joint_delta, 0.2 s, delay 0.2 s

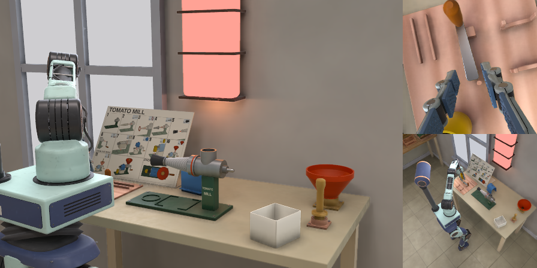R joints -45 67 8 52 -24 79 -38, 482 397 80, 4 -37 -93, -100 -9 0, 37. Torso joints 399. Base. Camera -797 -955 573, 82 53 -20, 54 -84 -1

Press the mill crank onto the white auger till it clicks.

R504507503501502487499500
